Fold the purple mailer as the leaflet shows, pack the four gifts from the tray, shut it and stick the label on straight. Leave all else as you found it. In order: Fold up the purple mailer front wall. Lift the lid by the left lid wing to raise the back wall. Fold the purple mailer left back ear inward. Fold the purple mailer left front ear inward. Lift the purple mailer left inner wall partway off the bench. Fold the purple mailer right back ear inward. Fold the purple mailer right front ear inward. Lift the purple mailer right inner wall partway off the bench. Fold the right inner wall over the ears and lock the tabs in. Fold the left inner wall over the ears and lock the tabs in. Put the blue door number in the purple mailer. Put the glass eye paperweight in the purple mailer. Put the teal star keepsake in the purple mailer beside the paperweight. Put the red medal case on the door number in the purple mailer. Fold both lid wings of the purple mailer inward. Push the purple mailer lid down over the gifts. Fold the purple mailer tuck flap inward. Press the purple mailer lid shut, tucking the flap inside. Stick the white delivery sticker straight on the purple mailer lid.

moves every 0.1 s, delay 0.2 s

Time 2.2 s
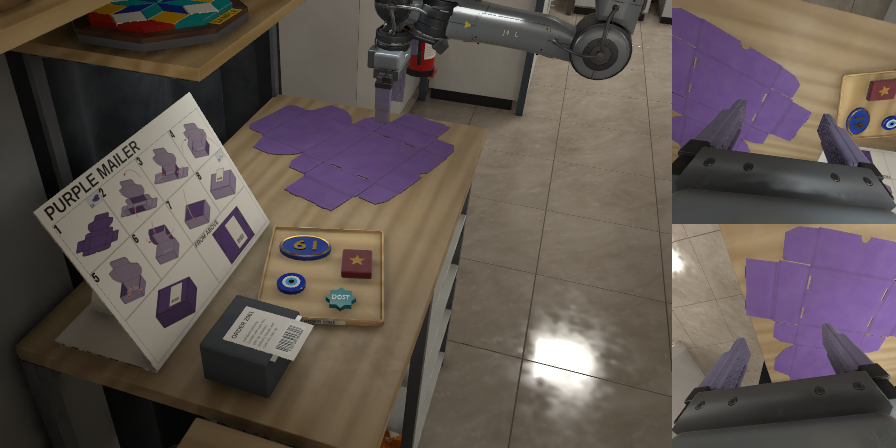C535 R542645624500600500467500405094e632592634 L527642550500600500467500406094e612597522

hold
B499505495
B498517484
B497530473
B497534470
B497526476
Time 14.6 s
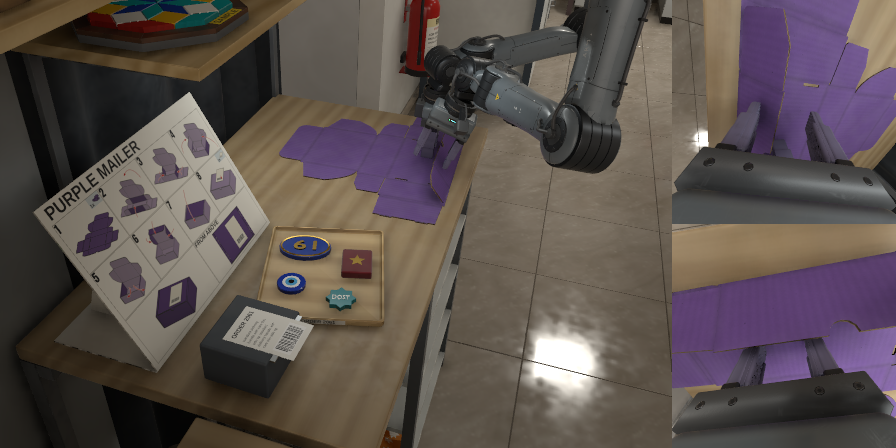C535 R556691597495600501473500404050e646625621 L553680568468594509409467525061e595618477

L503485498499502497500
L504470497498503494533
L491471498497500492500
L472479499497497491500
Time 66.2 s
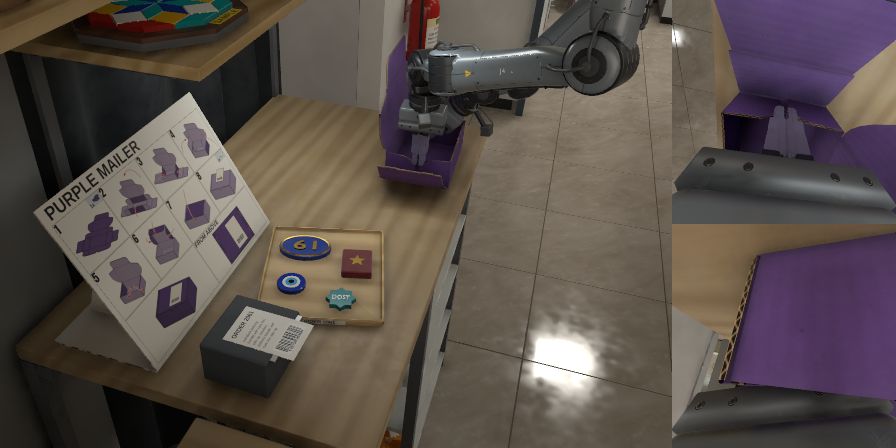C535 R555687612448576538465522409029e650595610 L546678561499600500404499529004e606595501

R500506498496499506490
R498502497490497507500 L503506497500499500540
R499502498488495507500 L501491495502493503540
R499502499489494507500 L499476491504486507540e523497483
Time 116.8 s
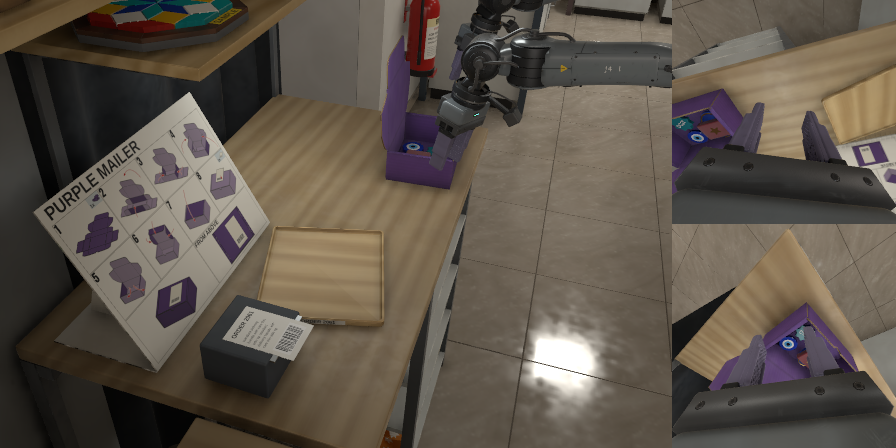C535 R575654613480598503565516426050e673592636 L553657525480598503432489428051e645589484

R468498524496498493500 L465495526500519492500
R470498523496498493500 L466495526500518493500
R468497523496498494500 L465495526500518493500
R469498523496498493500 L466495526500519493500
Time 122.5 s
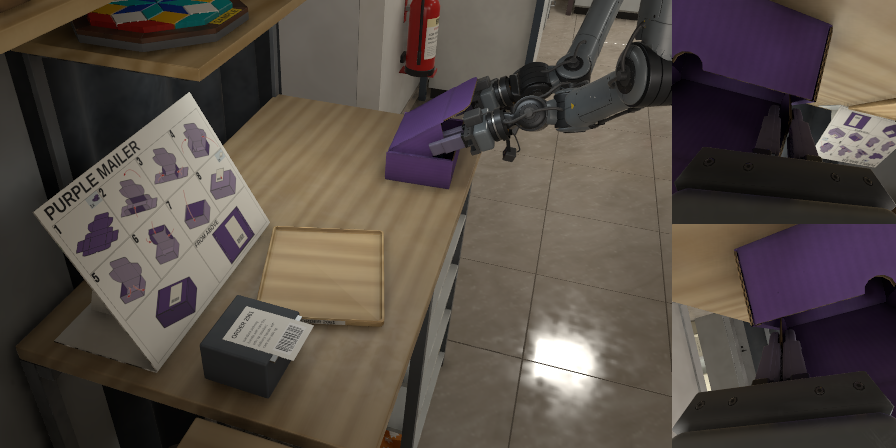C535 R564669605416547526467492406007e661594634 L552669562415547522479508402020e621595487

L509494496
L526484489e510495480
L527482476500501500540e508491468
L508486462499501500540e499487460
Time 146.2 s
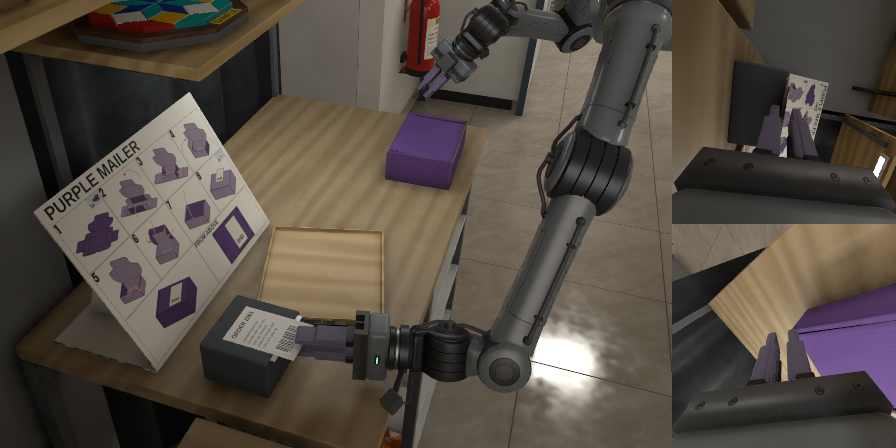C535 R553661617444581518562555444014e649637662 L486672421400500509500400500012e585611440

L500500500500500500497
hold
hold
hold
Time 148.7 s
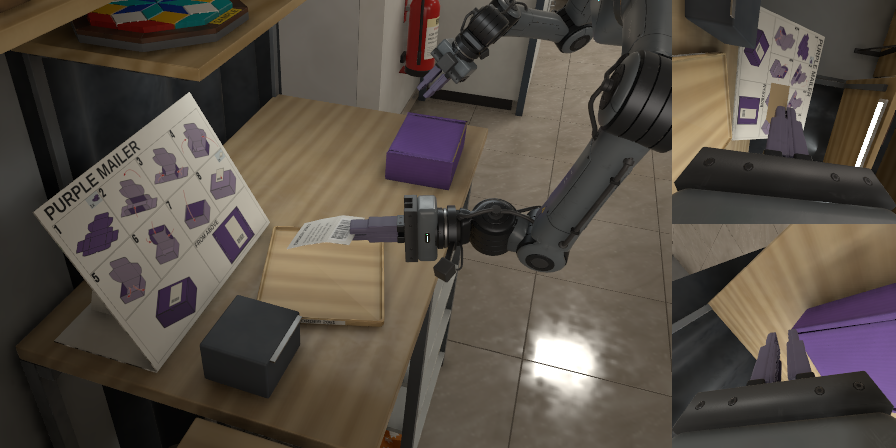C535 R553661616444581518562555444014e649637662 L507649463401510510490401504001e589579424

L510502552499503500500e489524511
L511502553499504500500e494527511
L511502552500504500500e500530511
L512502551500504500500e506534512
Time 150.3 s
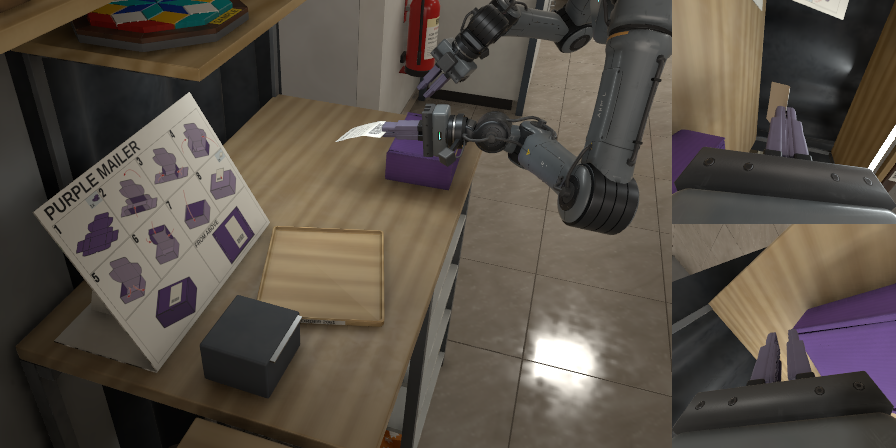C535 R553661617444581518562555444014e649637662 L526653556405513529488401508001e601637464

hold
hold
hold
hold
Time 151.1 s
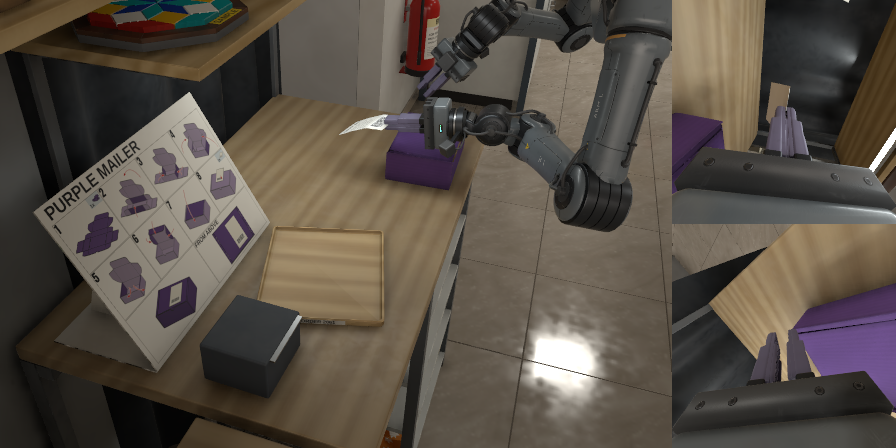C535 R553660617444581518562555444014e649637662 L526652558405514529488401508001e601637466

R500474500e503483493 L500474500e500479499
R500476500e502483495 L500476500e500480499
R500480500e500480500 L500481500e500480500
R500481501e500479502 L500481500e500480500
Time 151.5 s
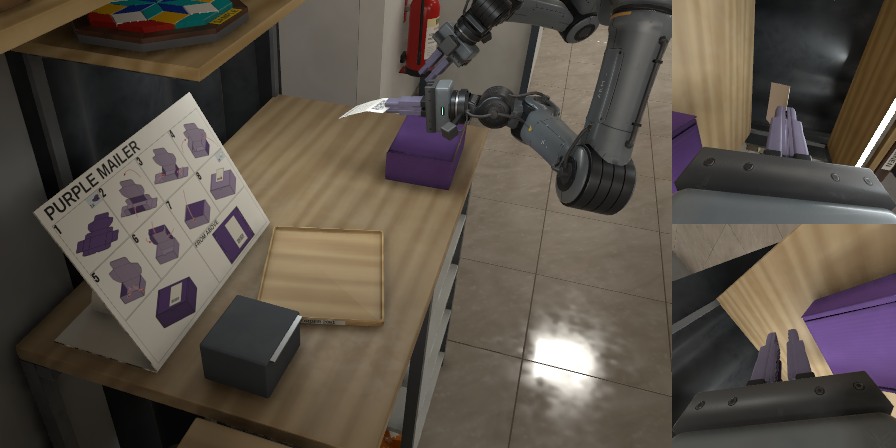C535 R553650617444581518562555444014e650630660 L526641558405514530488401508001e600629465

R500481500e500479502 L500480500e500480500
R500482500e499479502 L500482500e500480500
R500486500e497475508 L500486500e501480500
R500493500e498484507 Le501488500
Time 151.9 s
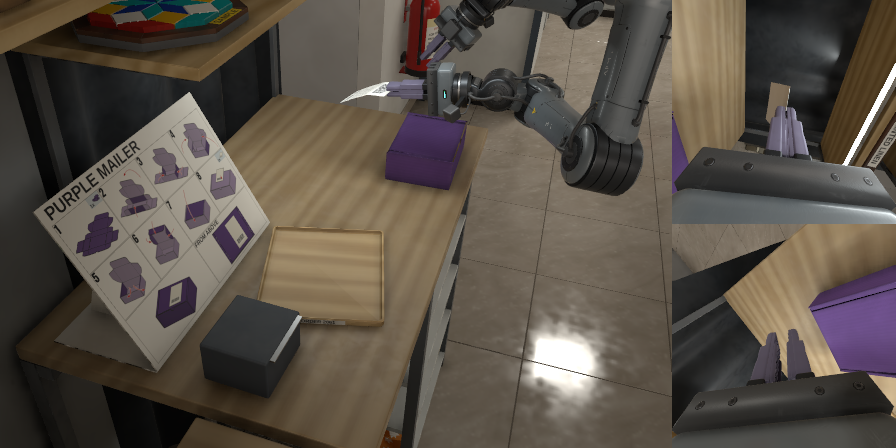C535 R553641617444581518562555444014e650621660 L526633558405514529488401508001e600620465

Re500496502
hold
hold
hold
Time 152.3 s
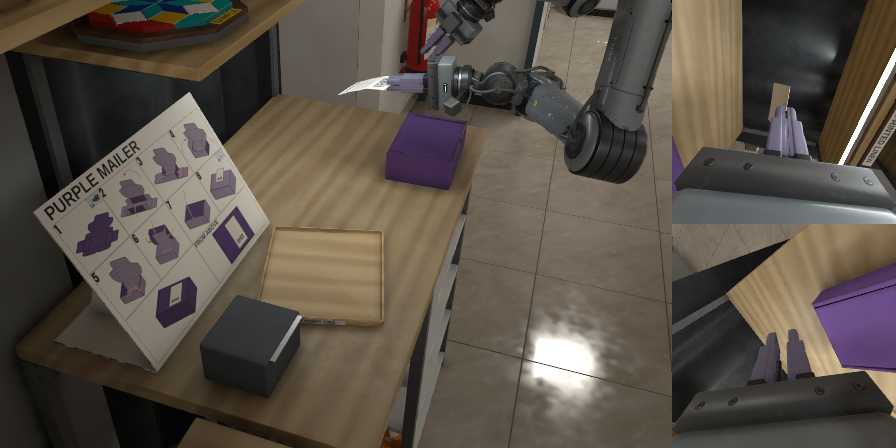C535 R553639617444581518562555444014e649614663 L526631558405514529488401508001e600615466

hold
R500500500 B495497508
B487491523
B478485540
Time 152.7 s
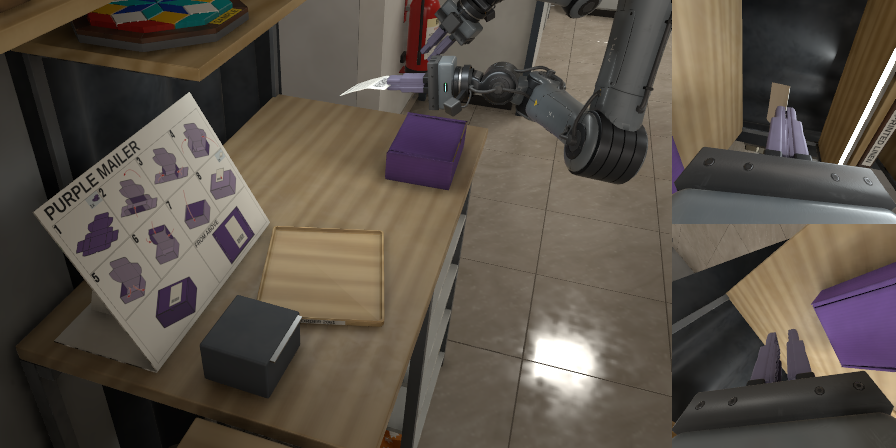C535 R553639616444581518562555444014e649615662 L526630558405513529488401508001e600615466

B471479554
B467476562
B466475563
B468477560
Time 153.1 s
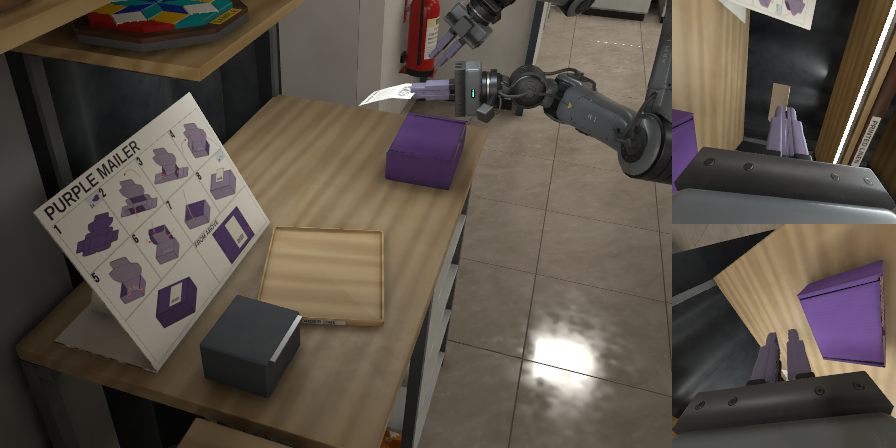C535 R558639608442581510569555453014e648614666 L539630547402514516487401507001e621615465

B472480552
B479486538
B489492521
hold
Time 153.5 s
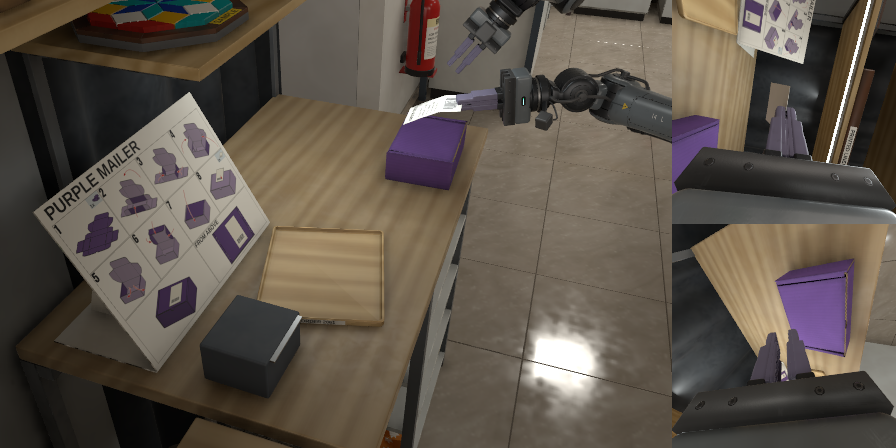C535 R566639599441581500576555466014e644614671 L559630535401514499486401504001e655615469

hold
hold
hold
hold
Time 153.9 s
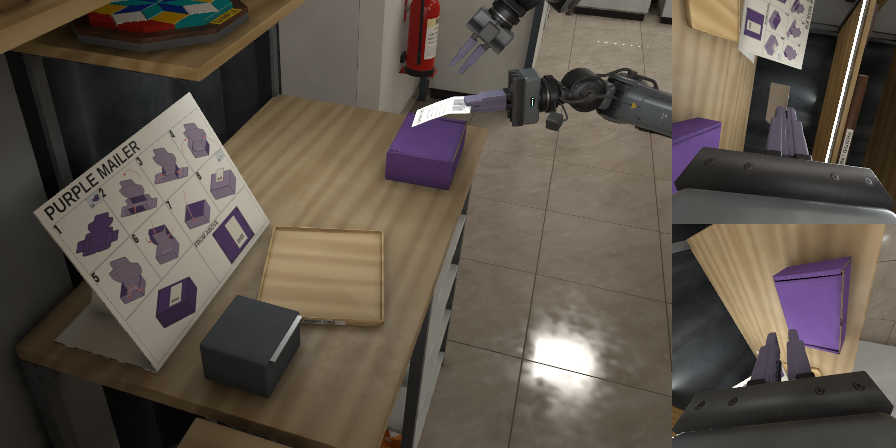C535 R567638598441581499577555468014e643614673 L561630534401513497486401504001e661615470

hold
R484510499500500493486e518520462 L502507518500501500500
R469521499501500485500e524532425 L505513536
R466527499501500481500e508524415 L506516543500501500500
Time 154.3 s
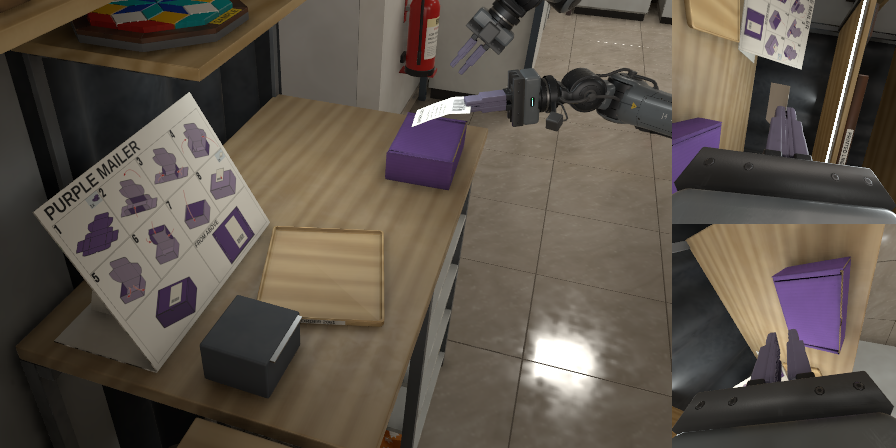C535 R566639598442581499577555468014e643614673 L561631535401513497486401504001e661615470

R464527499501500481500 L505516545500502500500
R462527499501500481500 L505517546500502500500
R463526499501499481500 L505517545500502500500
R463525498501499481500 L506517546500502500500
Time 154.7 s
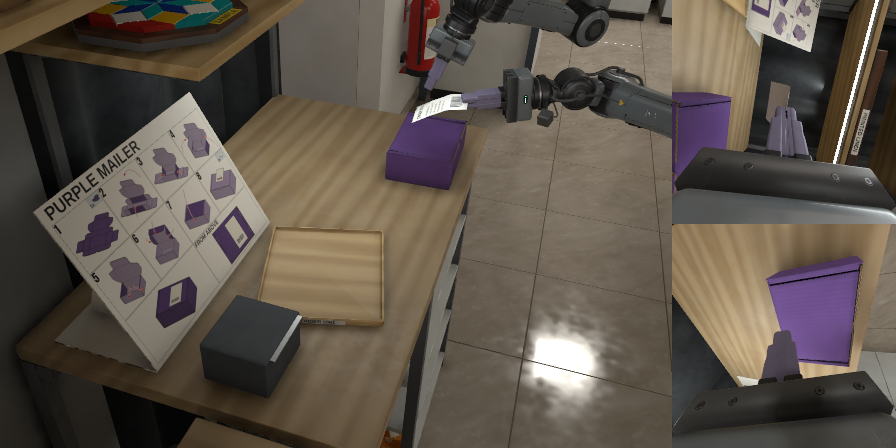C535 R550651597468595500590530468000e647624639 L563638554401513500487401504001e661622486

R463523498501500481500 L506517546501502500500
R475514498501500487500 L505519544501503500500e497503537
R491505499 L503523541e495501536
L501532530
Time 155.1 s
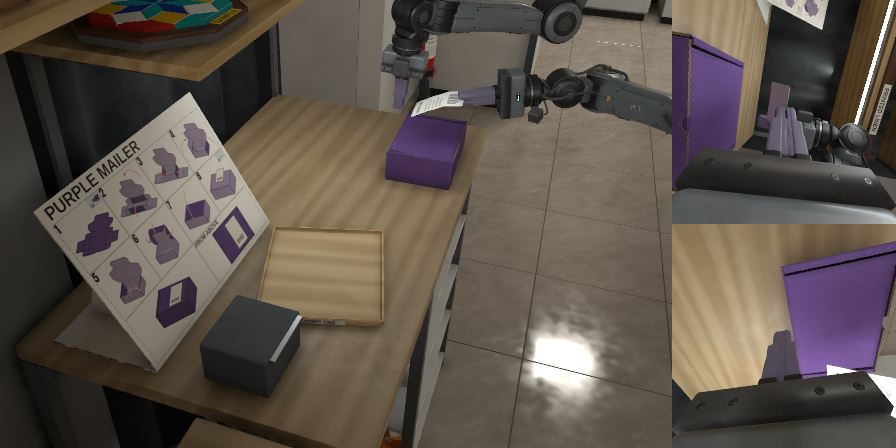C535 R535662596496600501595504469000e624617622 L565646575401513502487401504001e662625504

L498540518500501499500
L496530506
hold
hold
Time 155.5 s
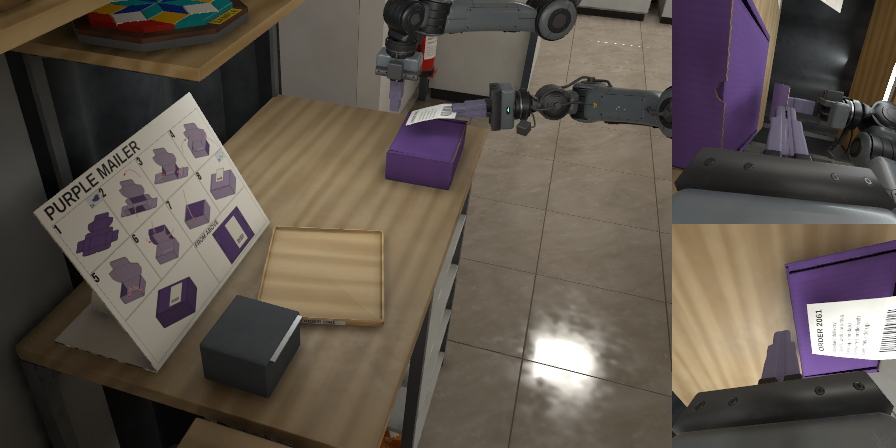C535 R534662596498600501595503470000e621615621 L565660586401513504487401504001e660625519

L501501500
hold
L500500500
L501501500
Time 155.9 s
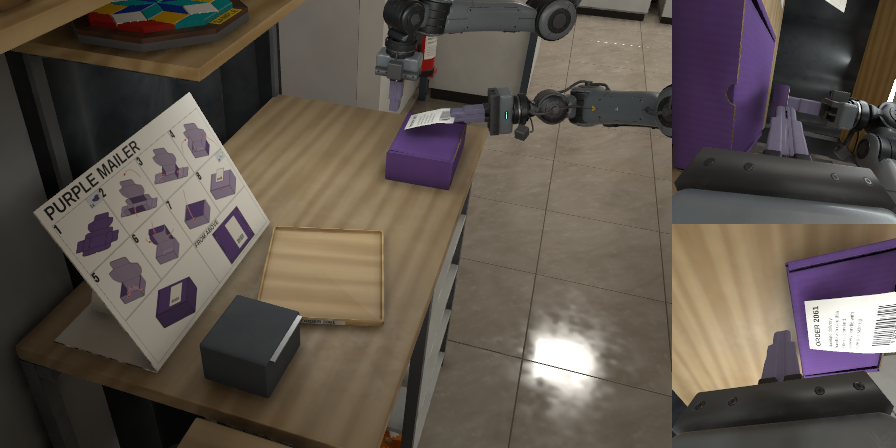C535 R534662596497600501595503470000e621615621 L565661586401513504487401504001e660625520

R501500500 L501504499500501500500
R510504496 L501508499
R522510492 L501511499
R527516491 L502513500
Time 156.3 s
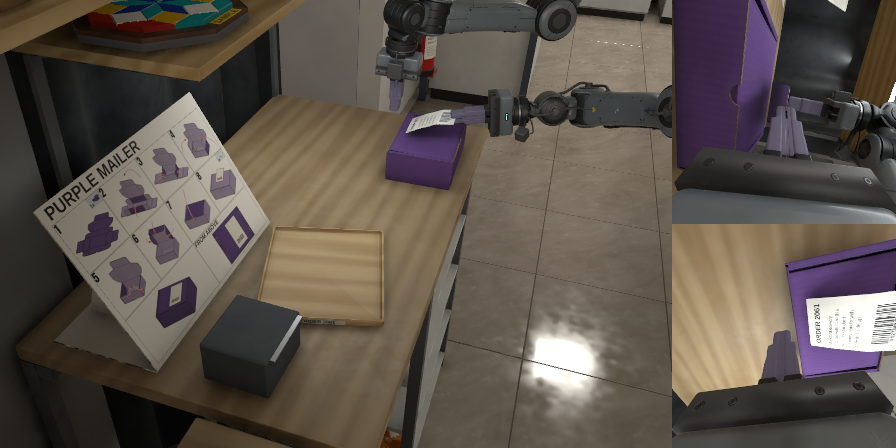C535 R535663595497600501595503470000e622616622 L565663586401513505487401504001e660625520

R524519492 L501513500
R515517495 L499508500
R506514498
R501513500
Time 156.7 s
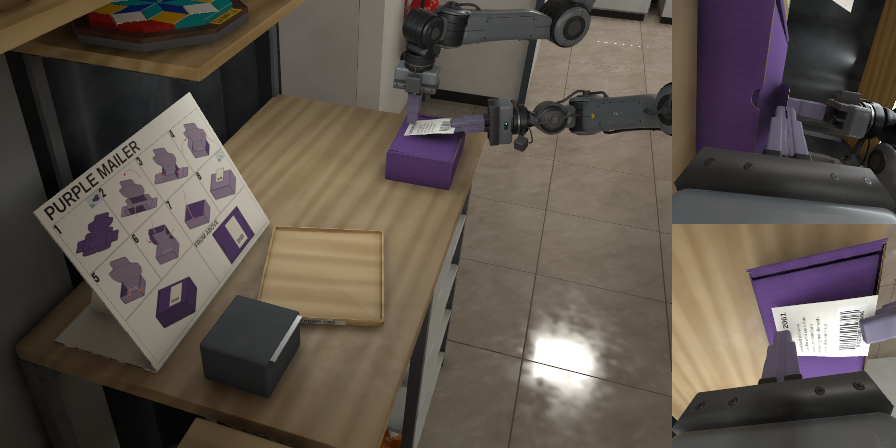C535 R545670592497600501595503470000e629620623 L566668586401513505487401504001e660625522

R500512500 L500500500
R500508500
hold
hold
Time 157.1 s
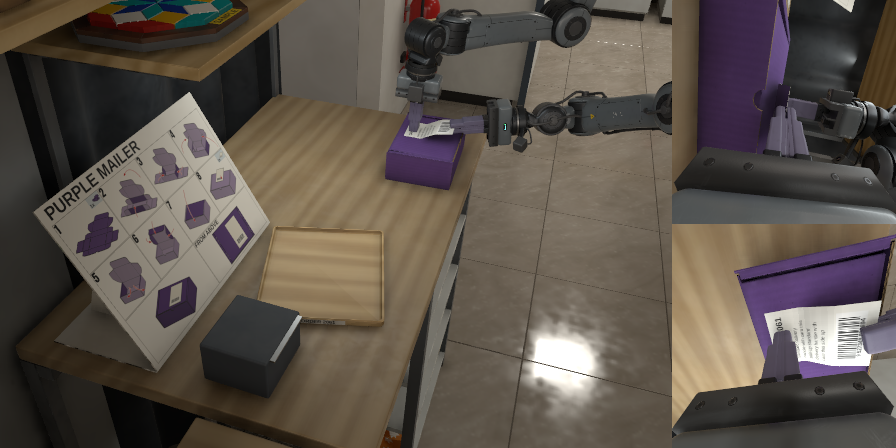C535 R546673592497600501595503470000e631620624 L565668586401513505487401504001e660625523

L501500500500500500511
hold
hold
hold
hold
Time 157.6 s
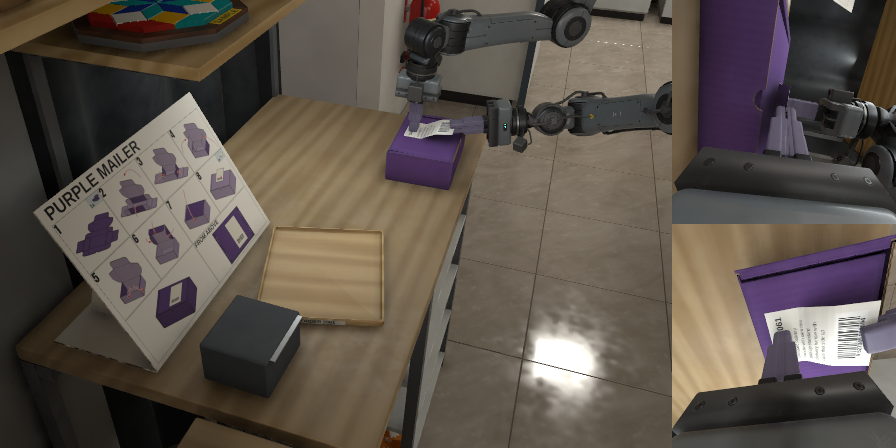C535 R546673592497600501595503470000e631620624 L565668586401513505487401504001e660625523

hold
hold
hold
L503499498
L510498496
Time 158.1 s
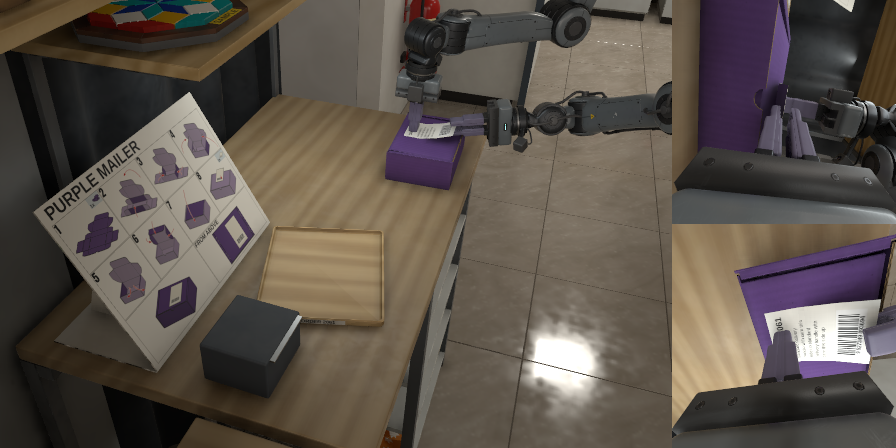C535 R546673592497600501595503470000e631620624 L565668586401513505487401504012e660625523

L517498494
L521497492
L527494490
L534489487e528500480
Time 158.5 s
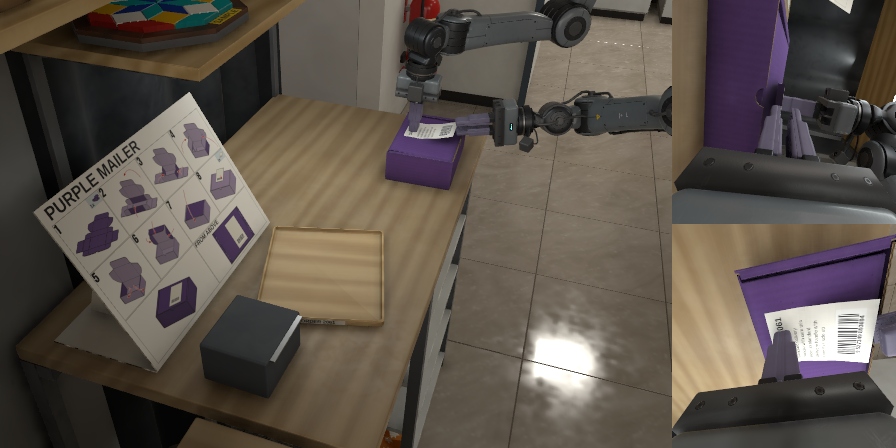C535 R546673592497600501595503470000e631620624 L570668584401513505487401504012e663625520

L533487481500501499538e532499472
L519489471499504495500e520497454
L502492462499507492500
L489494459499508491500
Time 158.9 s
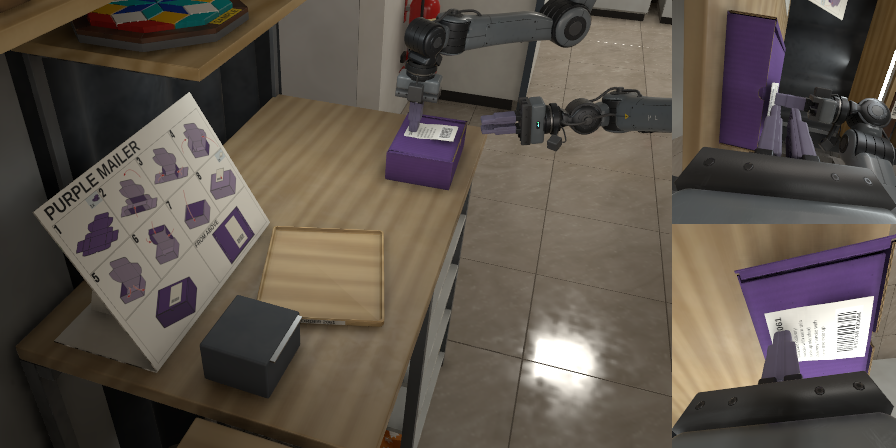C535 R546673592497600501595503470000e630620624 L583664579401515506486401504012e674625511

L483496460499508491500
L482497460500508491500
L483497460500508490500
L482497459499508490500
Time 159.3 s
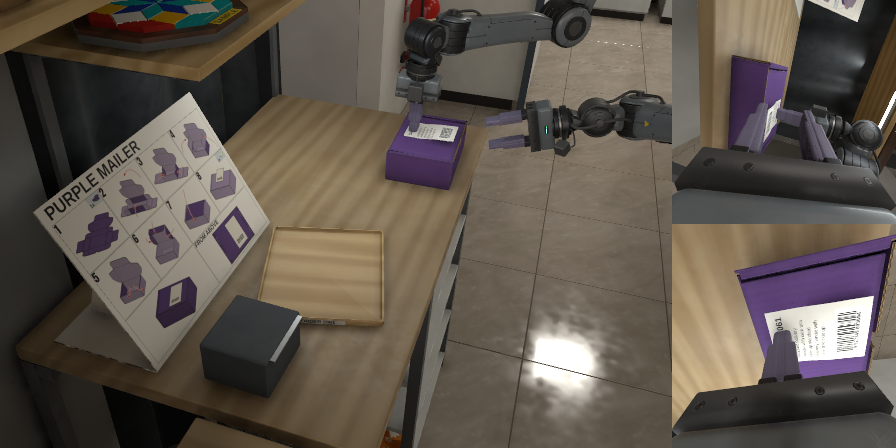C535 R546673592497600501595503470000e631620624 L580661562405528517473404508050e673621484

L485497465499507491500
L493498482
L499500496
hold
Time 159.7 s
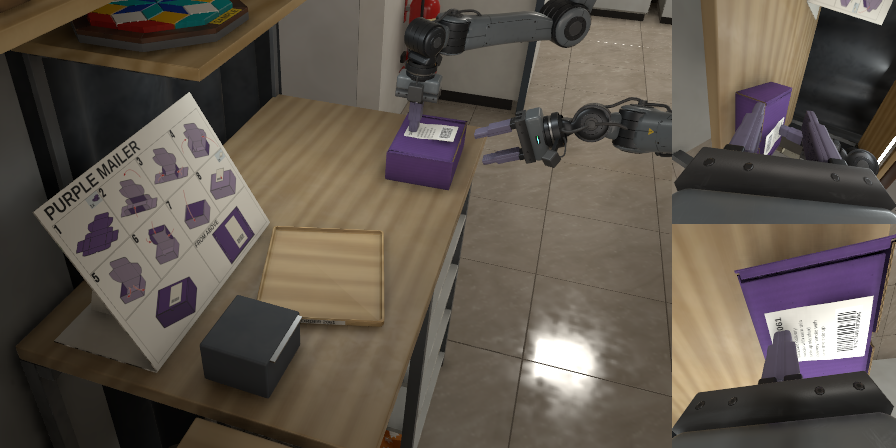C535 R546673592497600501595503470000e631620624 L573659545413541527461409513050e667610461

hold
R502501500
R504495500
R513493496
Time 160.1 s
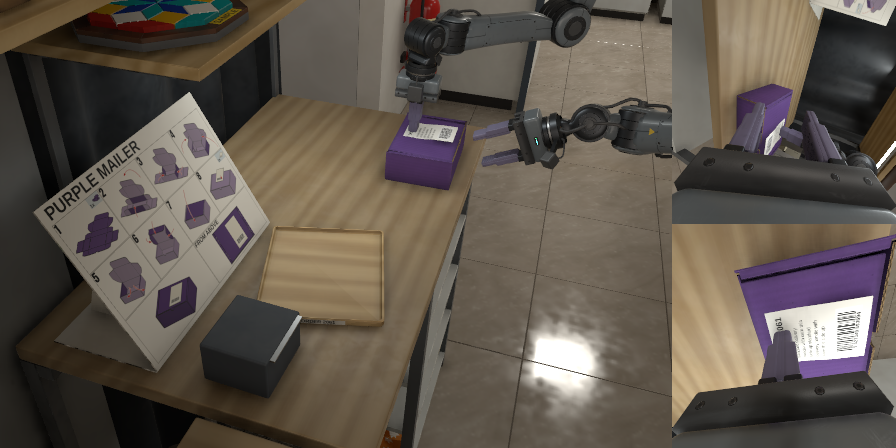C535 R545673592497600501595503470000e630620624 L573659544414542528460409513050e666609460

R520497493
R515507495
R505513499
R499510500
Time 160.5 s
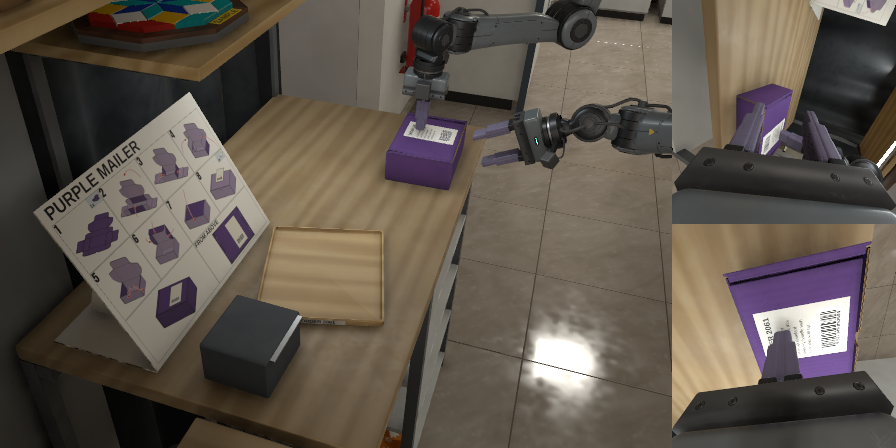C535 R551672590497600501595503470000e635621624 L573659544414542528460409513050e666609460

R500507500
R500501500
R503495500
R513493496
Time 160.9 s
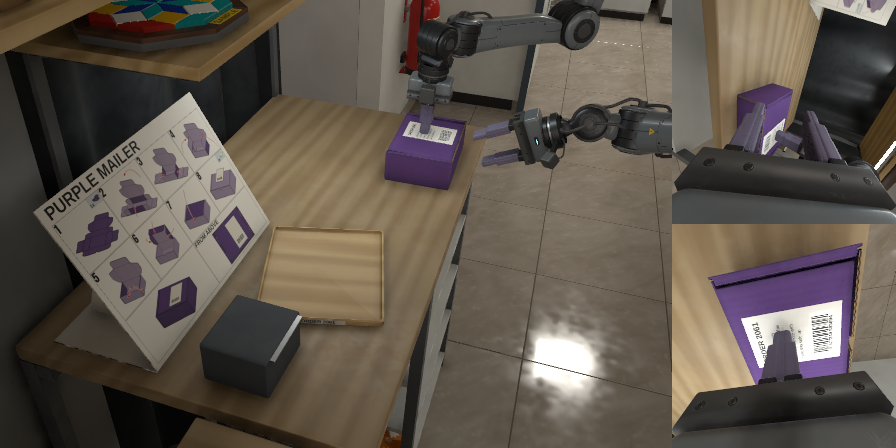C535 R552674590497600501595503470000e636622624 L573660544414542527460409513050e666609460

R523497492
R517507494
R506514499
R499510500
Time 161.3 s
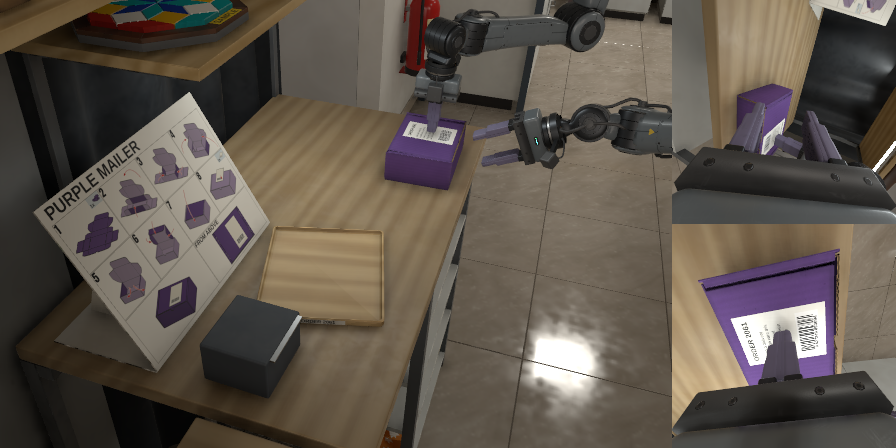C535 R558672588497600501595503470000e641623625 L573659543414542527460409513050e666609460

R500507500
R500501500
R502495500
R512493496
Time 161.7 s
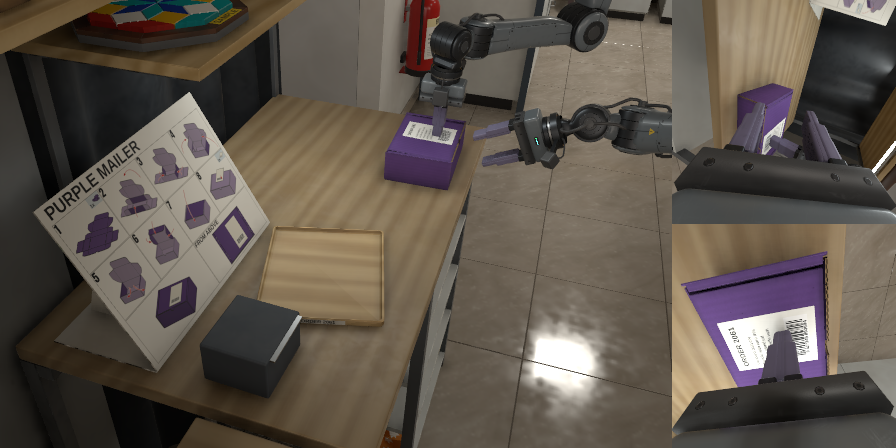C535 R559674588497600501595503470000e641623625 L573659544414542527460409513050e666609460

R522497492
R517507495
R506513499
R499510500
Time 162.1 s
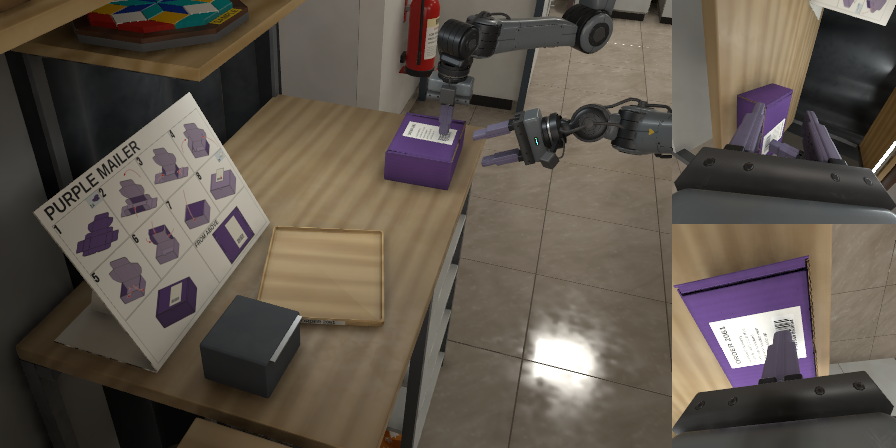C535 R564672586497600501595503470000e645624625 L573659544414542527460409513050e666609460

hold
hold
hold
R499501500
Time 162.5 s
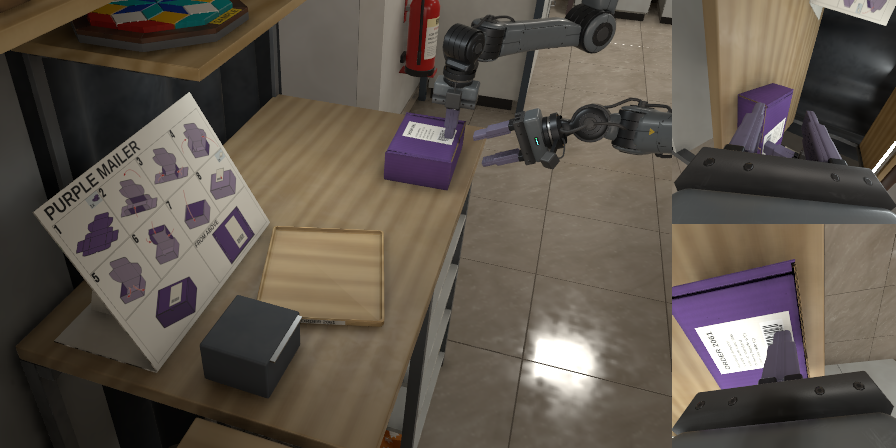C535 R565674586497600501595503470000e646624626 L573660544414542528460409513050e666609460

R499494501500500501500
R497485504503501509500
R496479510505503517540
R499480518505505519540
R501481525503506519540
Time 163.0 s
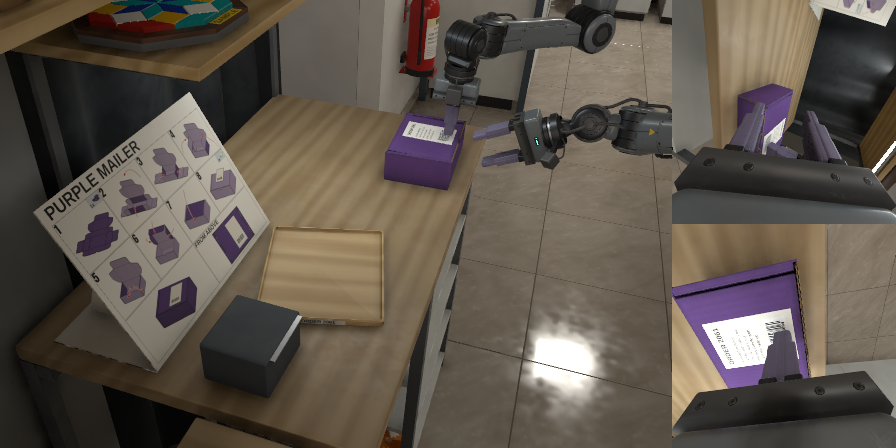C535 R565671586492600503595509469000e647625629 L573659543414542527460409513050e666609460

R503483533501508518540
R506485541500510517540
R506486544500510516537
R505486544500510515500
